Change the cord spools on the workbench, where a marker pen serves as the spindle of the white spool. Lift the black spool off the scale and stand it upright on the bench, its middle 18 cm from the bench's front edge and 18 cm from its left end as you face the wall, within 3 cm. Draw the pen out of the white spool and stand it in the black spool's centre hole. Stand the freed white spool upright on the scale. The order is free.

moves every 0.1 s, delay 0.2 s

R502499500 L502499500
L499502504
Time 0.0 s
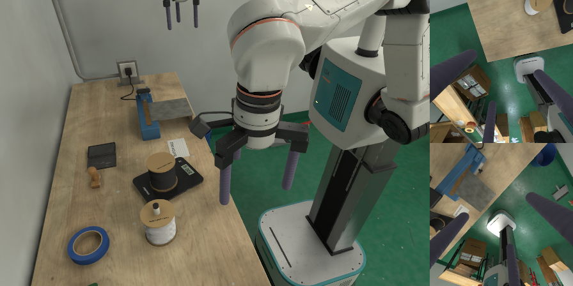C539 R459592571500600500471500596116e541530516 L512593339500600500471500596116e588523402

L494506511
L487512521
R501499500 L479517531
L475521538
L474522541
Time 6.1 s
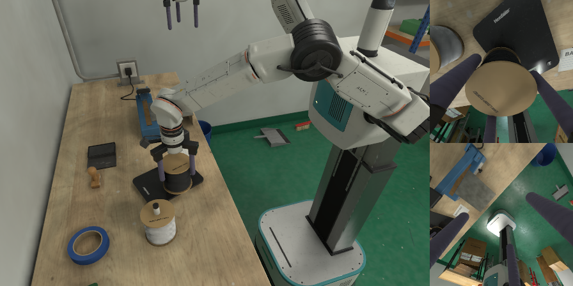C539 R459592571500600500471500596116e542530516 L468664415499600500471500596098e554552402

L534497459
L530498456e517490471
L526498454
L522498451
L516499450
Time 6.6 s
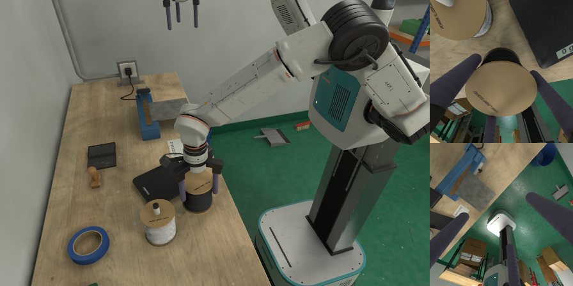C539 R459592571500600500471500596116e542530516 L485664392500600500471500596098e566542387

L510500448
L505501448
L500502448
L495503448
L493508452e494524474
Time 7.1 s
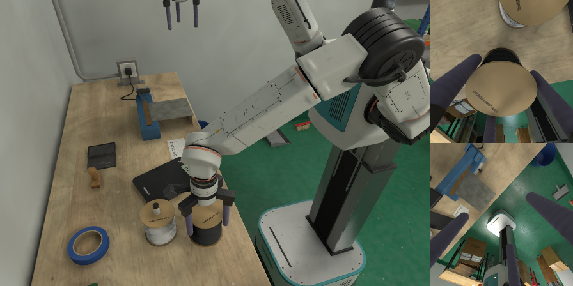C539 R459592571500600500471500596116e542530516 L489665364500600500471500596098e570545372

L492512460
L493514473
L496513488
L500508498
L501502501
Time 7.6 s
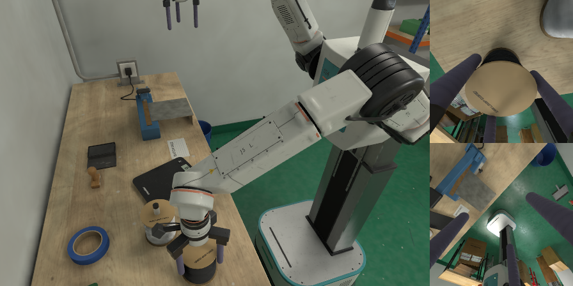C539 R459592570500600500471500596116e542530516 L485672345501600500471500596098e567555363

hold
hold
hold
hold
hold
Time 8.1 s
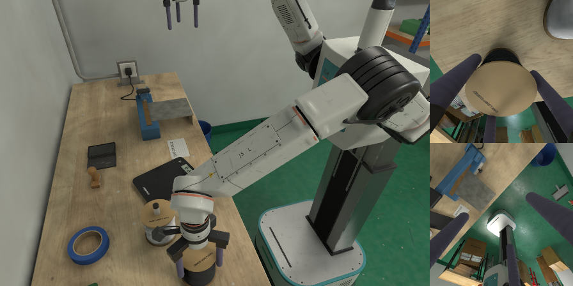C539 R459592571500600500471500596116e542530516 L485673345500600500471500596098e567556363

L501497502
hold
hold
hold
L501502500
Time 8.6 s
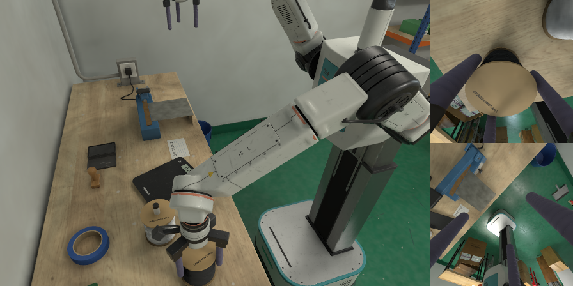C539 R459592571500600500471500596116e542530516 L485673346500600500471500596098e567556363

L501506500
L501507500
L501506500
L501504500
L502502500500500501518
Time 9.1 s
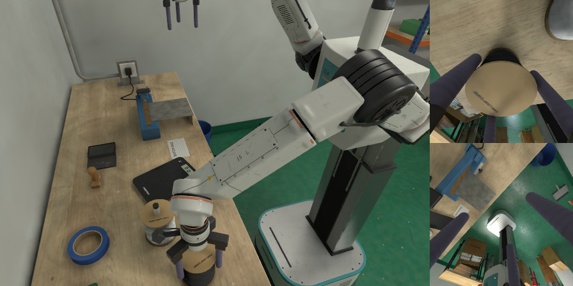C539 R459592571500600500471500596116e542530516 L485676345500600500471500596098e566557363

hold
L502500500500500500500
hold
hold
hold
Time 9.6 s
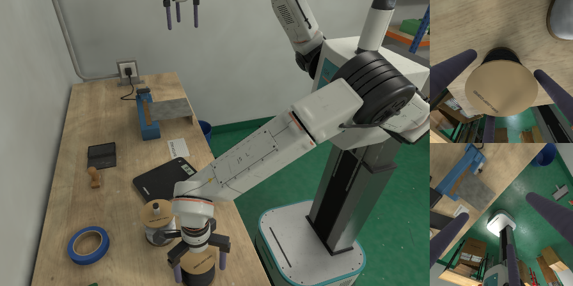C539 R459592571500600500471500596116e542530516 L485677345500600500471500596116e566558363

hold
L501490500
L501479500
L500464501
L498454504
L490454512
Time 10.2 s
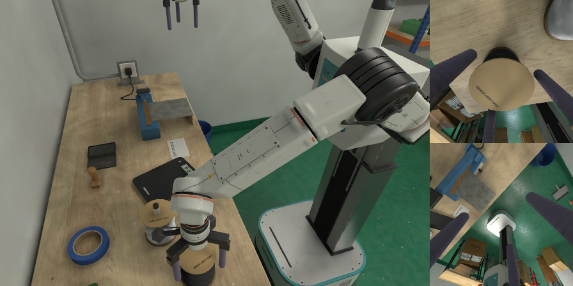C539 R459592571500600500471500596116e542530516 L485671345500600500471500596116e568554364

L481462522500500500476
L472475531
L466486537500500499460
L463495540500500500460
L464499539500500501460
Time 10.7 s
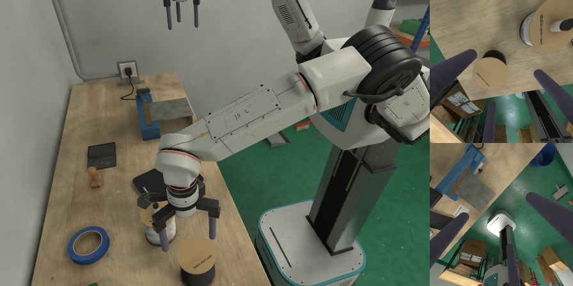C539 R459592571500600500471500596116e541530516 L473651359500600500471500596097e564551374

L467501536501500500481
L472503531
L481506521500500501500
L491508510
L498505503
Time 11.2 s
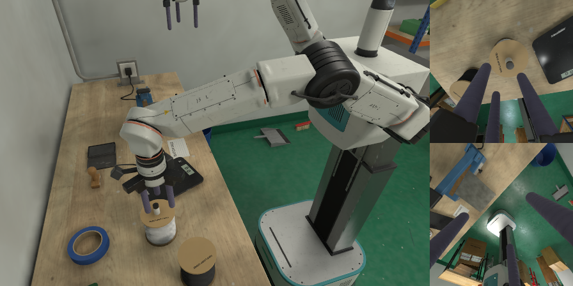C539 R459592571500600500471500596116e542530516 L456652376501600500471500596056e551563386

R502498498
hold
hold
hold
hold
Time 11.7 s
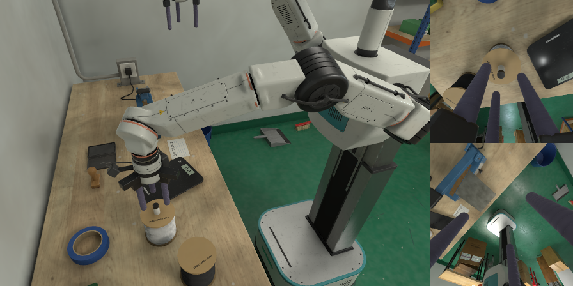C539 R459592571500600500471500596116e542530516 L454654378500600500471500596056e550564386

hold
L503499498
hold
hold
hold
R502499500 L501505500
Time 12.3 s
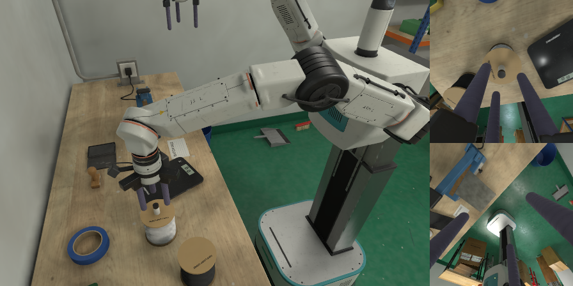C539 R459592571500600500471500596116e542530516 L455654377500600500471500596056e550564386

L502512501500500500484
L502519500
L502521499500500500478e494516495
L502517499e495514495
L502511499
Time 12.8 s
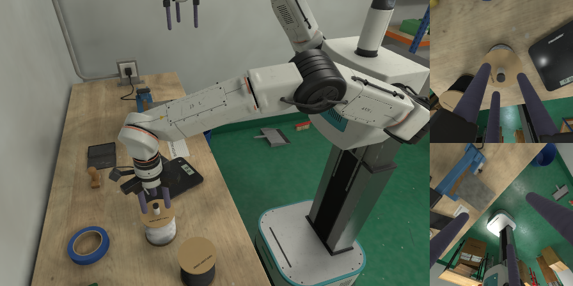C539 R459592571500600500471500596116e542530516 L454662378500600500471500596034e549568385

L501505500
hold
hold
L502498500500500500478
hold
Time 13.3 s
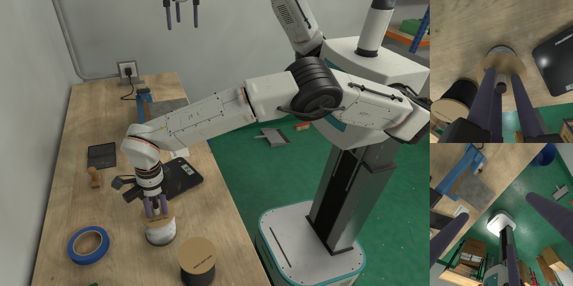C539 R459592571500600500471500596116e542530516 L454665378500600500471500596034e548569385

hold
hold
hold
hold
hold
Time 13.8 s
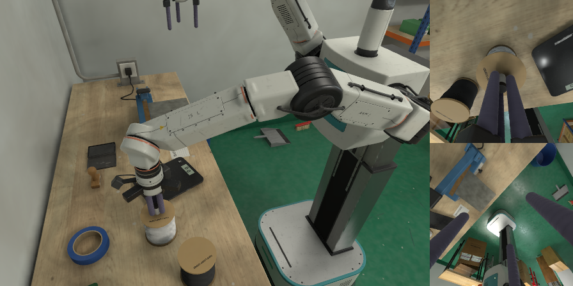C539 R459592571500600500471500596116e542530516 L454665378500600500471500596016e548569385

hold
L502491499
L502481499
L502466500
L502455500
L502448499
L503448498
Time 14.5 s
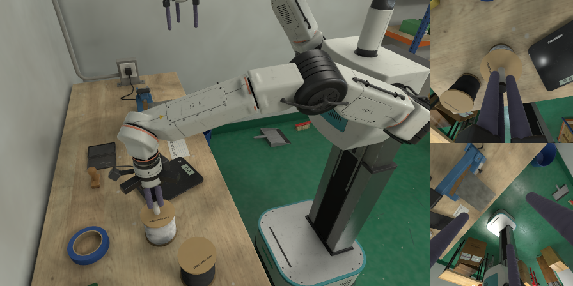C539 R459592571500600500471500596116e542530516 L454652378500600500471500596016e551563386

L507454494
L514464487
L525479477
L533491467
L538497462
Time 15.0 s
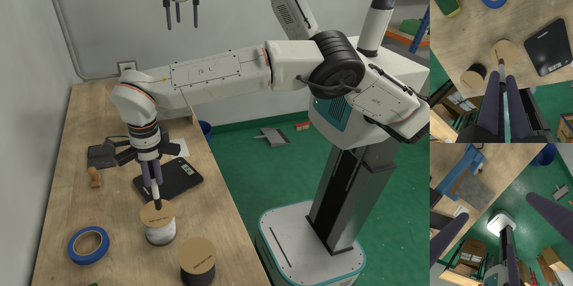C539 R459592571500600500471500596116e542530516 L460630372500600500471500596016e558553383

L539499460
L538500461e527489473
L536501463e525492474
L530507470500500500500e518496481
L522514479
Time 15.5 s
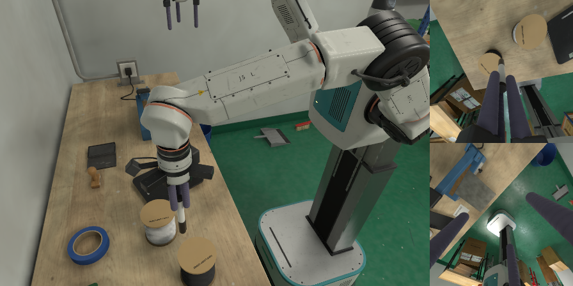C539 R459592571500600500471500596116e542530516 L480630351500600500471500596016e575543369

L512517489
L504515496
L501509501
hold
hold
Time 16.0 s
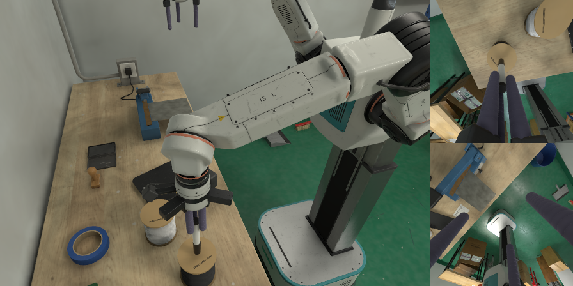C539 R459592571500600500471500596116e541530516 L485638345500600500471500596016e578543365

hold
hold
hold
L500499501
hold
hold
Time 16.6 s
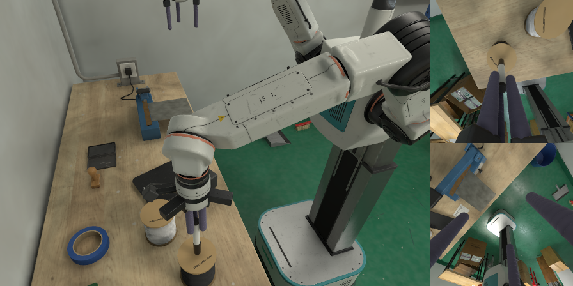C539 R459592571500600500471500596116e541530516 L485638345500600500471500596016e578543365

hold
L501500500
L500501499
L500503499
L501503500
L501503500
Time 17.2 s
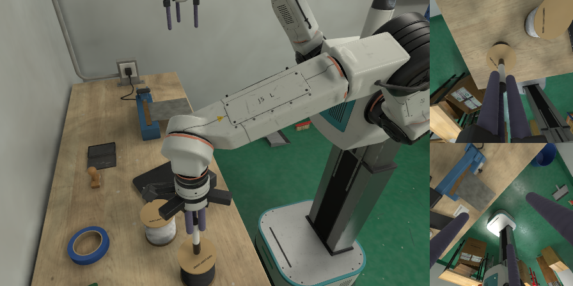C539 R459592571500600500471500596116e542530516 L485638345500600500471500596016e577543365

L501503500
L502504500
L502503500
L501502500
hold
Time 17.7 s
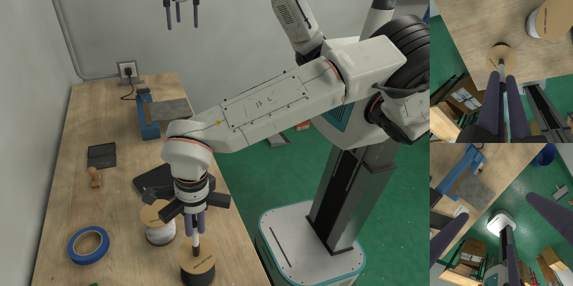C539 R459592571500600500471500596116e542530516 L485641345500600500471500596016e576544365

hold
hold
L502506500
L502515500
L501527500
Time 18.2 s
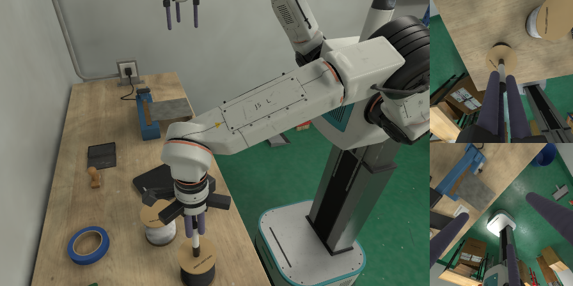C539 R459592571500600500471500596116e542530516 L485642345500600500471500596016e576545365

L501535500
L501537500
L501533500
L502524501
L502515501
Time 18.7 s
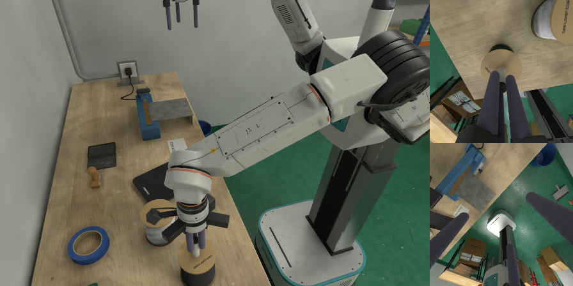C539 R459592571500600500471500596116e541530516 L485660345500600500471500596016e571551364

L501506500
L501502500500500500524
hold
hold
hold
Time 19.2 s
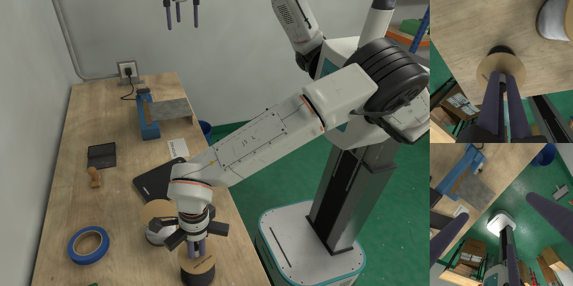C539 R459592571500600500471500596116e542530516 L485665345500600500471500596027e569552363

hold
hold
hold
hold
hold
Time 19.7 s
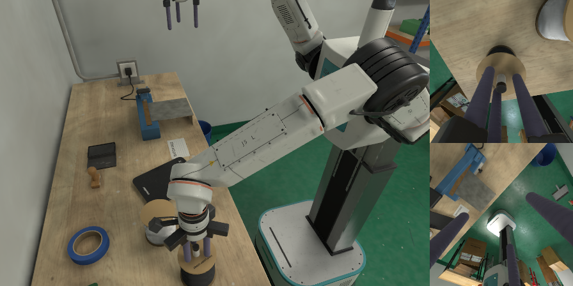C539 R459592571500600500471500596116e542530516 L485665346500600500471500596040e569552363

hold
L502492500e500502497
L502484500500500500517
L501476500
L498472503500500500536
L490476512
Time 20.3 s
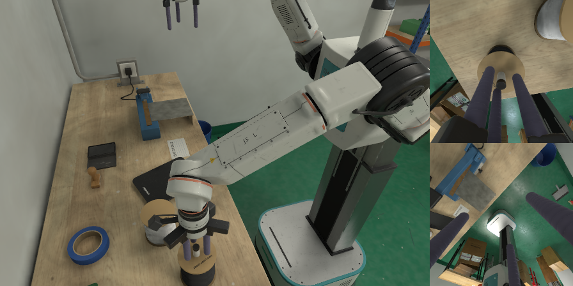C539 R459592571500600500471500596116e542530516 L485661345500600500471500596040e572550363

L482485522500500500536
L474493529
L469498533500500500524
L468499535
L468499536
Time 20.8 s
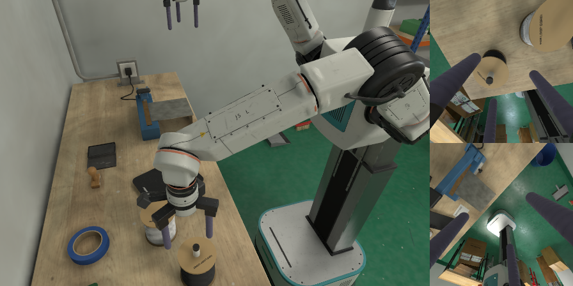C539 R459592571500600500471500596116e541530516 L475652356500600500471500596105e564552372

L469501535
L472505533
L478513525
L485519517
L493519507
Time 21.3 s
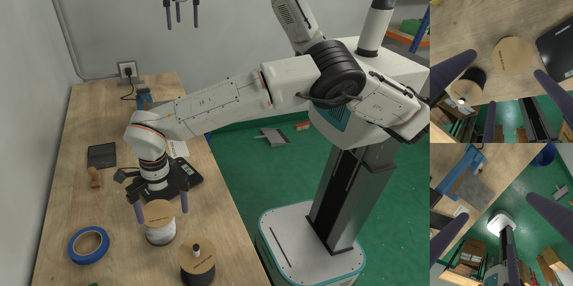C539 R459592571500600500471500596116e542530516 L458654375500600500471500596116e551563384

R502498498 L499513501
L502506499
hold
hold
hold
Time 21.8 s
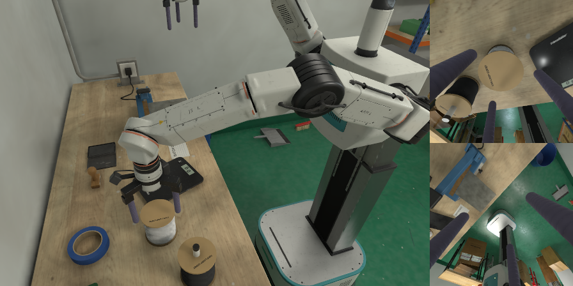C539 R459592571500600500471500596116e542530516 L454661378500600500471500596116e549567385

hold
hold
L503499499
L503499498
hold
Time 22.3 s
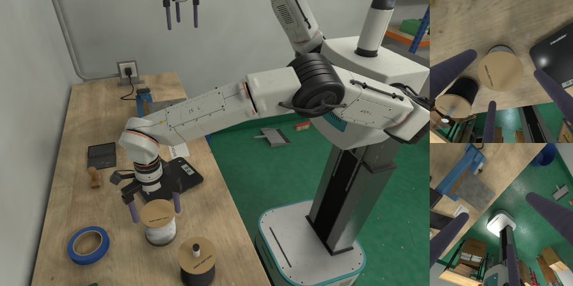C539 R459592571500600500471500596116e542530516 L454661378500600500471500596116e549567385

hold
L502499500
hold
L502503500
L502511500
L502522500
L502530500e492521497
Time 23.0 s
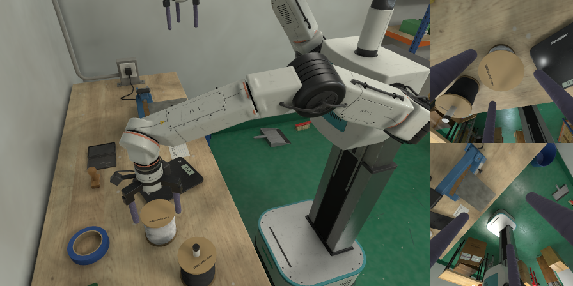C539 R459592571500600500471500596116e542530516 L455663378500600500471500596116e549568385

L502529499e493520497
L502522499e493517499
L501512500e495513500
hold
hold
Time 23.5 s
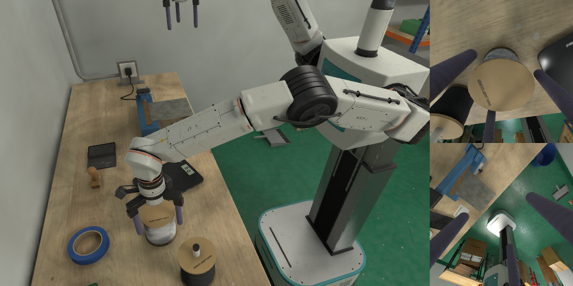C539 R459592571500600500471500596116e542530516 L455676378500600500471500596116e546575384

L502499499500500500477
L502499499
hold
hold
hold
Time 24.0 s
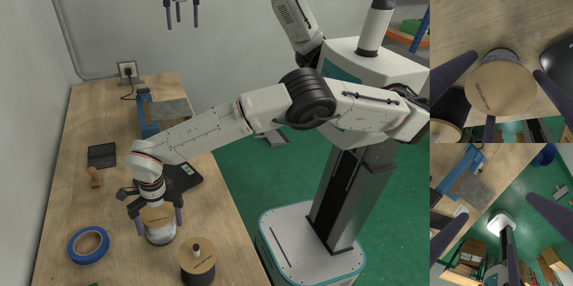C539 R459592571500600500471500596116e542530516 L455677378500600500471500596098e546575384

hold
L502491500
L502482502
L500474513
L499472526
L498478539
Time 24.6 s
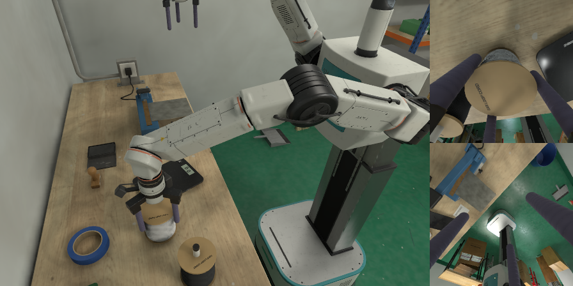C539 R459592571500600500471500596116e542530516 L454671380500600500471500596098e547571385

L498486547
L497493550
L496496551
L497499550
L498500548
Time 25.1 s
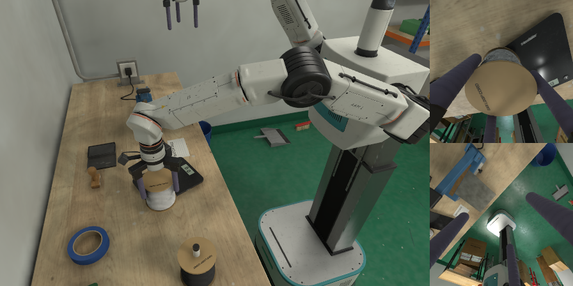C539 R459592571500600500471500596116e542530516 L452664406500600500471500596098e546568399

L498500544
L498502538
L499505524
L501507510
L502504501
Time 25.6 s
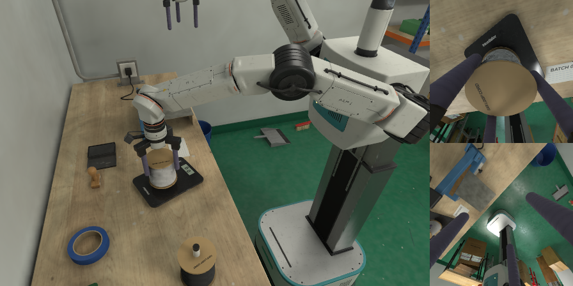C539 R459592571500600500471500596116e542530516 L450667428500600500471500596098e543572411

L502500499
hold
hold
hold
hold
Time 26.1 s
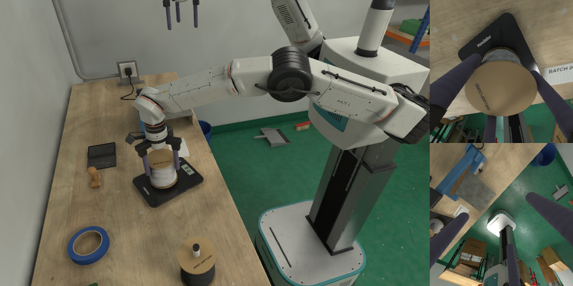C539 R459592571500600500471500596116e542530516 L450668428500600500471500596098e543573412

L502502499
L502506499
L502508499
L502506499
L502503499
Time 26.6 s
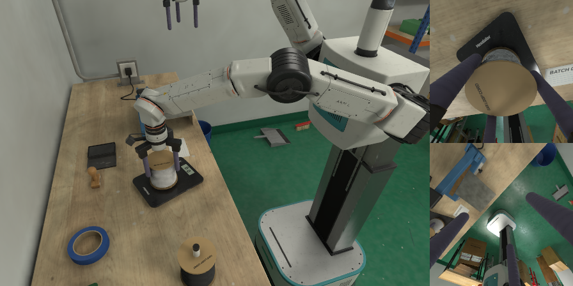C539 R459592571500600500471500596116e542530516 L450671428500600500471500596098e542575412

L502502499500500501518
hold
L502501500500500500500
hold
L502499499
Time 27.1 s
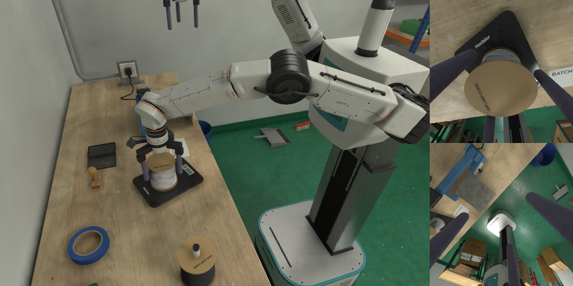C539 R459592571500600500471500596116e542530516 L450673428500600500471500596116e542575412

hold
hold
hold
hold
L502491500
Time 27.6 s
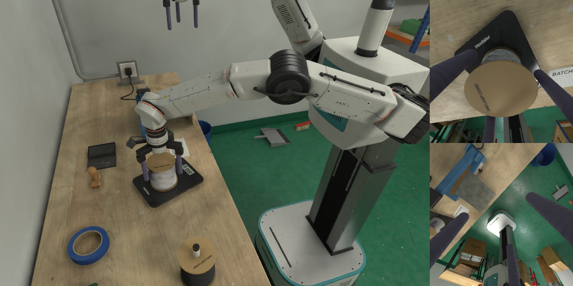C539 R459592571500600500471500596116e542530516 L450673428500600500471500596116e542575412

L502481500
L502467499
L503457499
L507451498
L514452498e511476494
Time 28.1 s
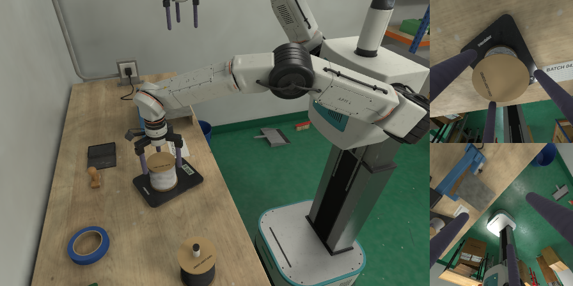C539 R459592571500600500471500596116e542530516 L450660428500600500471500596116e545569412

L523456497
L532462496
L537471496
L537480496
L528488497
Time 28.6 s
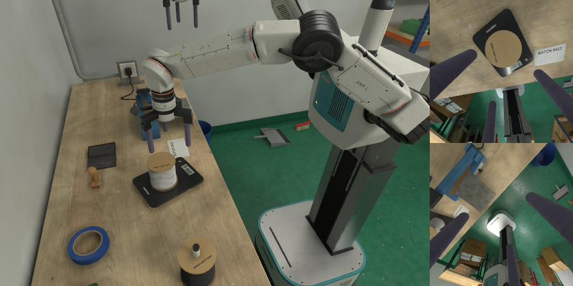C539 R459592571500600500471500596116e542530516 L463638427499600500471500596116e557547408

L518493498
L509498499
hold
L502499499
hold
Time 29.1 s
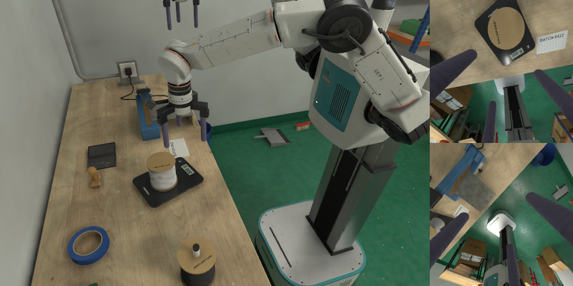C539 R459592571500600500471500596116e542530516 L471635426500600500471500596116e564540407

hold
L502499499
hold
hold
hold
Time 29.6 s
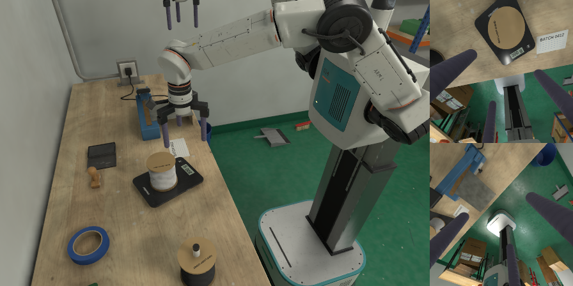C539 R459592571500600500471500596116e542530516 L471635426500600500471500596116e564540407

hold
hold
hold
hold
hold
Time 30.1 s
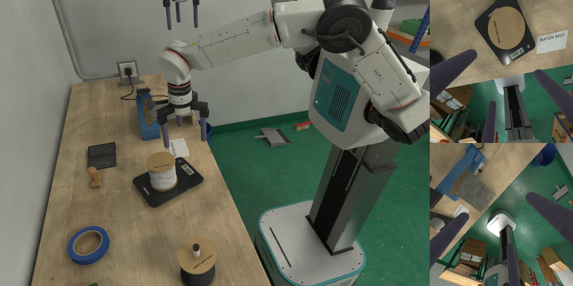C539 R459592571500600500471500596116e542530516 L471635426500600500471500596116e564540407

hold
hold
hold
hold
hold
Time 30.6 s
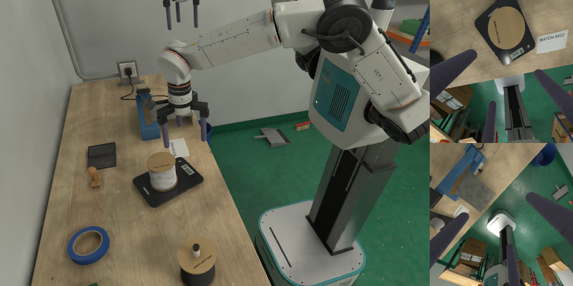C539 R459592571500600500471500596116e542530516 L471635426500600500471500596116e564540407

done
